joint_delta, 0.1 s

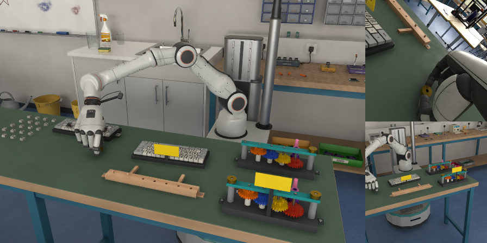R joints 53 40 68 19 79 -113, 580 -452 849, 3 1 -100, 92 39 3, 10, tips 24 43 154, 25 88 156, 9 62 92, -14 58 82, -31 59 75. Torso joints 361. Base. Camera 1560 249 1513, -86 -30 -41, -32 95 0

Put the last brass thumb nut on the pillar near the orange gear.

R500500500500500500490t501508497i501491496m500501497r499502498l500501498 B500500500
